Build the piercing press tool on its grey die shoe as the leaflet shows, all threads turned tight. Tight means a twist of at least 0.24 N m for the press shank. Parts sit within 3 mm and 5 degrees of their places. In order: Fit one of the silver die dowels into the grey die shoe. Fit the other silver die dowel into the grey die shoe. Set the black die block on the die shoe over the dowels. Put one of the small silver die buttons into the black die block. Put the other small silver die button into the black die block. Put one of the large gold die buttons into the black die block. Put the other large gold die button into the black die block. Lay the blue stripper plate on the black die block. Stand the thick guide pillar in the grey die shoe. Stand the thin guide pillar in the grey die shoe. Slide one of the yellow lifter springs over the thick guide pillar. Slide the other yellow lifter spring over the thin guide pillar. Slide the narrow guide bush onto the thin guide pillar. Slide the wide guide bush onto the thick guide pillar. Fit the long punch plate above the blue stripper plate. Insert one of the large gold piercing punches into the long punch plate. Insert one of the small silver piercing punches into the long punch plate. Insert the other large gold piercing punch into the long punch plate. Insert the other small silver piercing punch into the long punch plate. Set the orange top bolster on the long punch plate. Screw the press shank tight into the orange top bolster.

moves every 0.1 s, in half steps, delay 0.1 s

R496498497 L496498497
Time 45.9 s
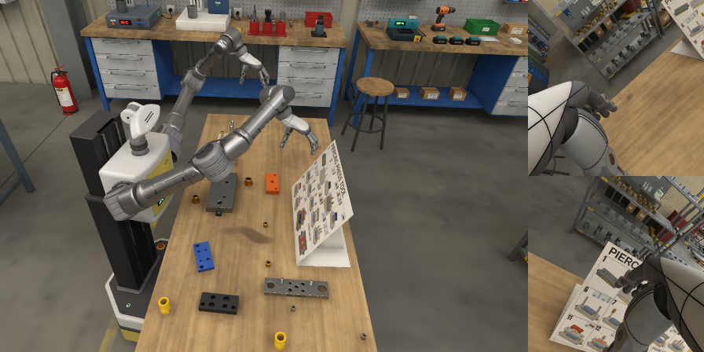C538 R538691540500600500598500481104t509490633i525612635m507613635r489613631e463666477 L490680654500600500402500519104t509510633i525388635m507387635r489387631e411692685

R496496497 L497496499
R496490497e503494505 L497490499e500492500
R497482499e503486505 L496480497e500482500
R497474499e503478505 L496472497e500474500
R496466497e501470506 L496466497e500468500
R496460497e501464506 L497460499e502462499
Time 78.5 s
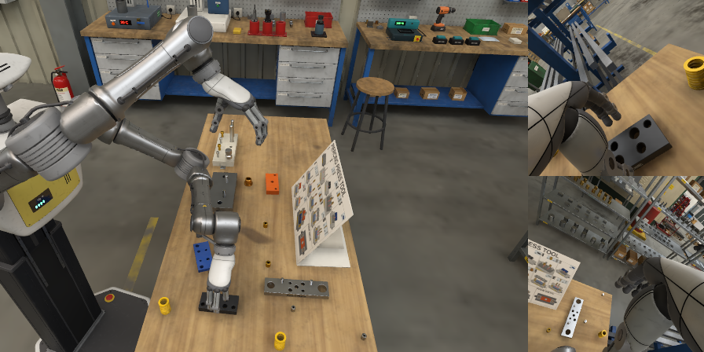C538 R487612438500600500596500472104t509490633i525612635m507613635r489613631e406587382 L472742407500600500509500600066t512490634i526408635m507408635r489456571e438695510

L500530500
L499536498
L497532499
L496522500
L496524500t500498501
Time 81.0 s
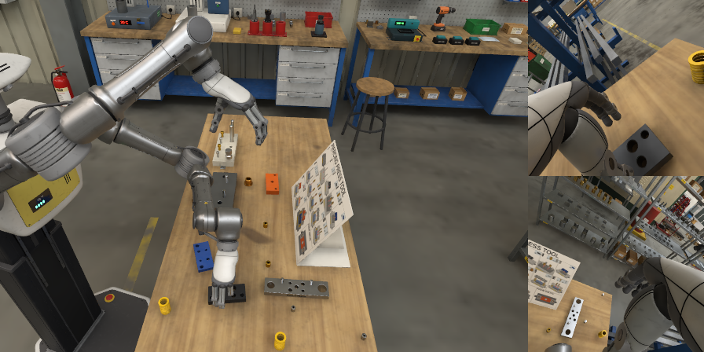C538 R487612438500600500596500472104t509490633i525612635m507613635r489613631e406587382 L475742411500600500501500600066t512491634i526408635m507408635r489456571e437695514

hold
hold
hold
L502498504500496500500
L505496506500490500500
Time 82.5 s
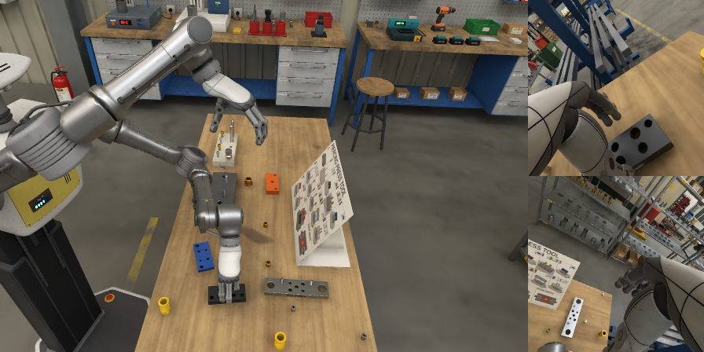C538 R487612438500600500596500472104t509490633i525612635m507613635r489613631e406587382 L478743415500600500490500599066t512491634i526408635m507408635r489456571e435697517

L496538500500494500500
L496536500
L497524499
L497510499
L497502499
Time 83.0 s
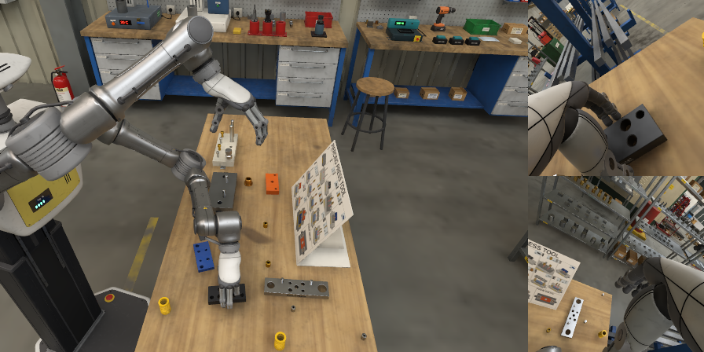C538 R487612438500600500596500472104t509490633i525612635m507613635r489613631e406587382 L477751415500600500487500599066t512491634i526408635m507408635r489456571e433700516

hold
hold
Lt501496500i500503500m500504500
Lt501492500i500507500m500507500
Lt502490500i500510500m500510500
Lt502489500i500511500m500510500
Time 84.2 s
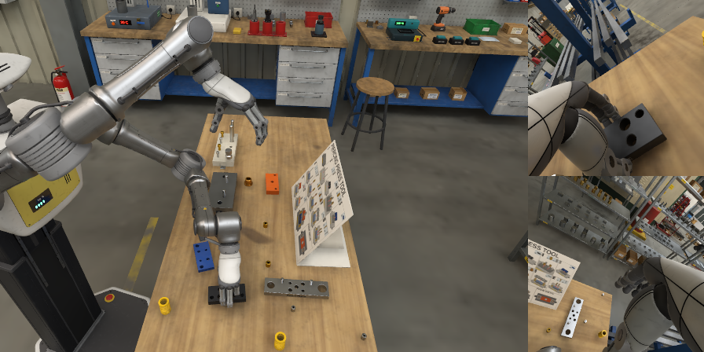C538 R487612438500600500596500472104t509490633i525612635m507613635r489613631e406587382 L477751415500600500487500599050t513482634i526417635m507416635r489456568e433700516

Lt504457486m499522493r500500497
L497494499t504457486r500500497
L497482499t504457486r500499497
L497462504t504458486r500499497
L495430518499494498500t504457486r500499497
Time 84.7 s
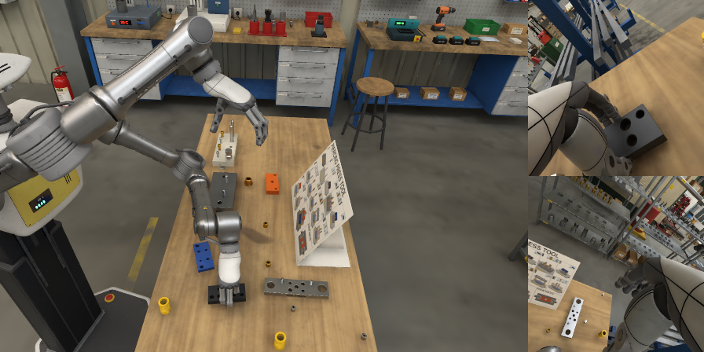C538 R487612437500600500596500472104t509490633i525612635m507613635r489613631e406587382 L477749415500600500487500599049t513482634i526417635m507417635r489455563e434700517

L490406538499486498500t504457486r500499498
L487414566500478500500t504457486
L485436587500470500500t504457486r500498499
L485460603500466500500t504457486
L485474607501464502500t504457486
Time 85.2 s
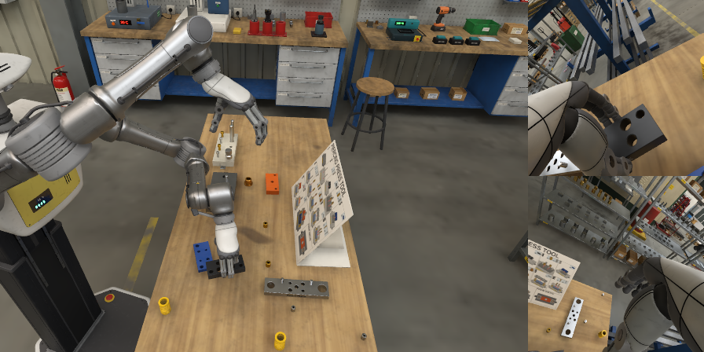C538 R487612438500600500596500472104t509490633i525612635m507613635r489613631e406587382 L475731434501600499466501594049t513482634i526417635m507417635r489453560e430697536

L483484608501464502500t504457486
L482488606503464501500t504457486
L482488609503464501500t504457486
L482488609502464499500t504457486
L482490609502462499500t504457486e434500570
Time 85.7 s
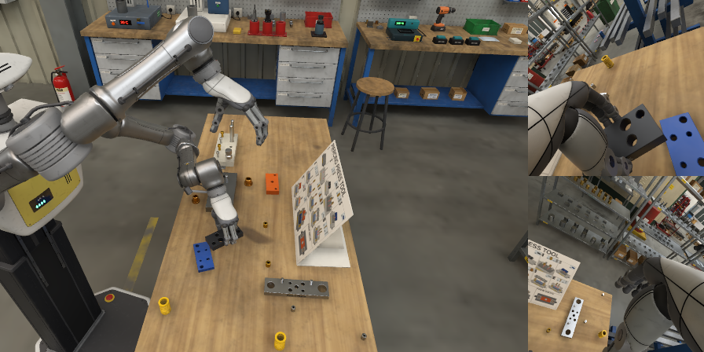C538 R487612438500600500596500472104t509490633i525612635m507613635r489613631e406587382 L471729463500600500437501577049t513482634i526417635m507417635r489453560e414697559

L483490608501462502500t503457486e434496565
L483488608501464502500t503457486e434486565
L483488608502464499500t503457486e433480563
L483488608502462499500t503457486e433478559
L483490608503462501500t503457486e434474556
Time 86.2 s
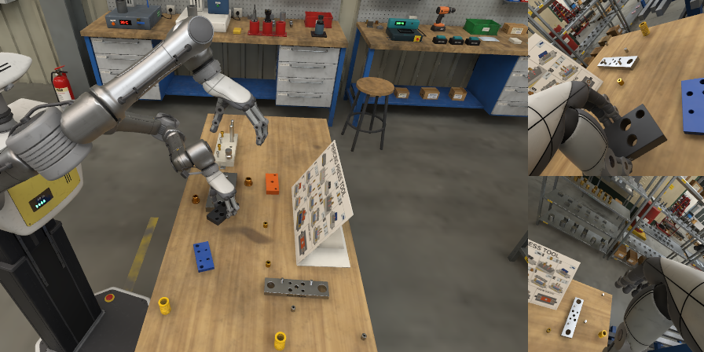C538 R487612438500600500596500472104t509490633i525612635m507613635r489613631e406587382 L468728492500600499414501552049t513482634i526417635m507417635r489453560e395694577

L483488608503464501500t503457486
L483488608502464499500t503457486
L484490610502464499500t503457486
L483492608503464501500t503457486
L483494608503464501500t503457486
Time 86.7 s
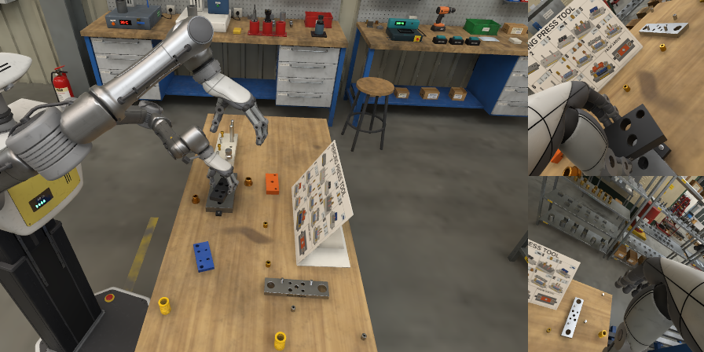C538 R487612438500600500596500472104t509490633i525612635m507613635r489613631e406587382 L464727521500600499402500521049t513482634i526417635m507417635r489453560e375687589

L483500599503466501500t503457486
L488508572503474501500t503457486
L491512542502484499500t503457486
L494506516t503457486
L497498504t503457486
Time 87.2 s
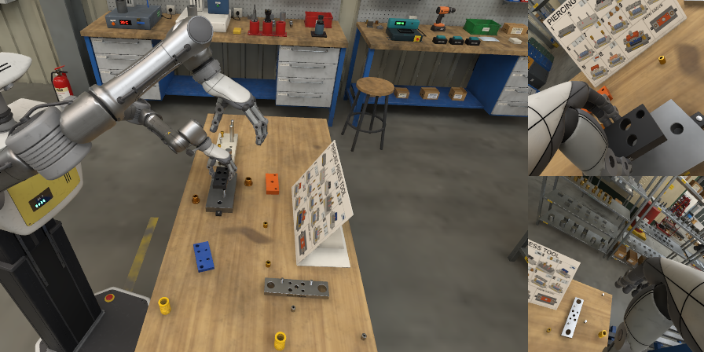C538 R487612438500600500596500472104t509490633i525612635m507613635r489613631e406587382 L462730538500600499400500502049t513482634i526417635m507417635r489453560e364687591

Lt503457486
Lt503457486
Lt503457486
Lt503457486
Lt503457486
Lt502457486
Lt502457486
Lt502457486
Lt502457486
Lt502457486
L495496498t502457486
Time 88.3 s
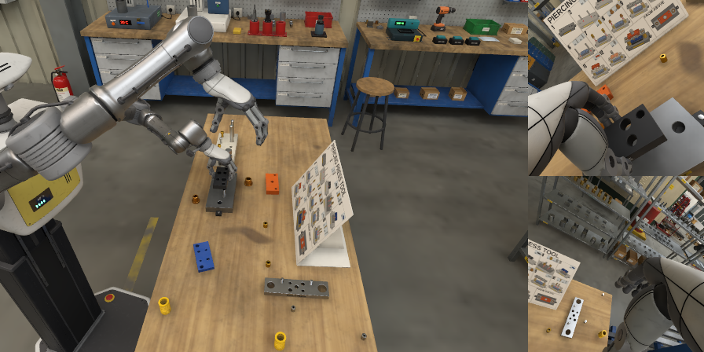C538 R487612438500600500596500472104t509490633i525612635m507613635r489613631e406587382 L462730538500600500400500502049t513482634i526417635m507417635r489453560e364686591

L496506500498498501500t502457486
L497516499t502457486
L496520497t502457486
L496522497t502457486
L497530499t502457486
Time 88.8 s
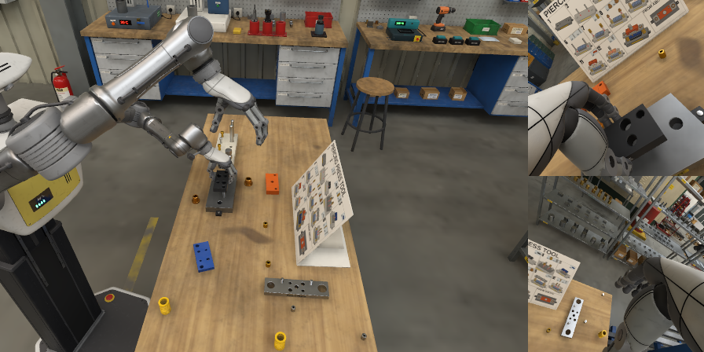C538 R487612438500600500596500472104t509490633i525612635m507613635r489613631e406587382 L462736538499600499400499501049t513482634i526417635m507417635r489453560e363690590

L497530499t502457486
L496524497t502457486
L496512497t502457486
L496502497t502457486
Lt502457486
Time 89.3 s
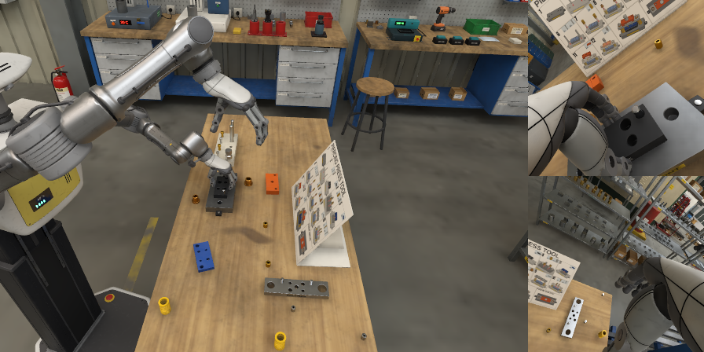C538 R487612438500600500596500472104t509490633i525612635m507613635r489613631e406587382 L462744538499600499400499501049t513482634i526417635m507417635r489453560e362694587

Lt502457486
Lt502457486
L497496499t500477495i499511498m500511497
Lt500499500i500501500m500501500
Lt500501500i500499500m500499500
hold
Li500499500m500499500
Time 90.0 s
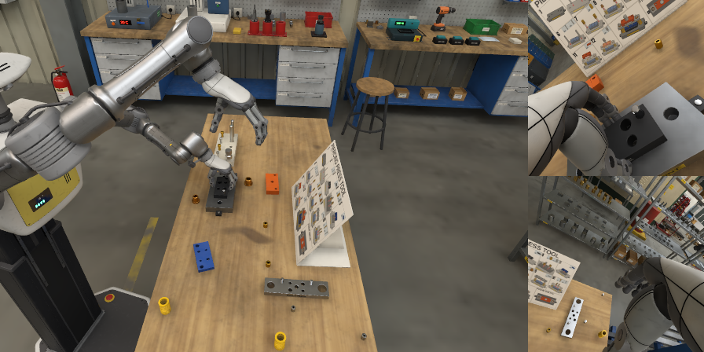C538 R487612438500600500596500472104t509490633i525612635m507613635r489613631e406587382 L462743538500600499400500501054t513485634i526415635m507415635r489453560e362694587

Lt500500499i500499500
Lt499504500i500495500m500495500
Lt499508500i500492500m500492500r500502505
hold
Lt500503500r500501506
L497488499t500499500i499500500m500500499r500501506
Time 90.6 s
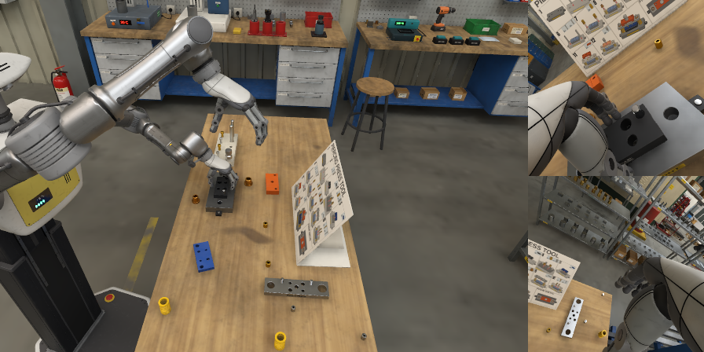C538 R487612438500600500596500472104t509490633i525612635m507613635r489613631e406587382 L462743538499600499400499501070t512492634i526407635m507406636r489455566e362694587

L496474497i500501500m500501500
L505456482500502500500r500501504
L518442458500504500500r500501502
L532448433500506500500
L542466413500510500500
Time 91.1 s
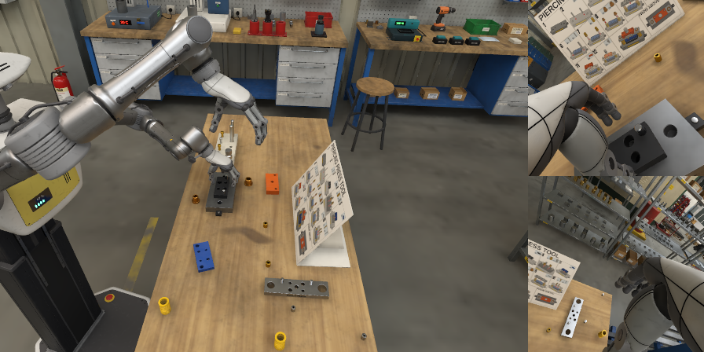C538 R487612438500600500596500472104t509490633i525612635m507613635r489613631e406587382 L466733530500600499400500503067t512491634i526408635m507407635r489457571e371692587

L547484404500512500500
L548496401500512500500
L546502402500510500500
L546502402499510498500
L546504402499512498500
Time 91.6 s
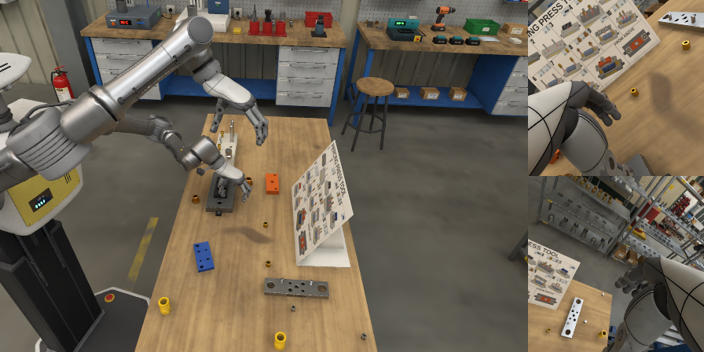C538 R487612438500600500596500472104t509490633i525612635m507613635r489613631e406587382 L479732505499600499401499513067t512491634i526408635m507407635r489457571e395700572

L546504402499512498500
L546504402499512498500
L548504401499510498500
L547506404499510498500
L546504402499512498500
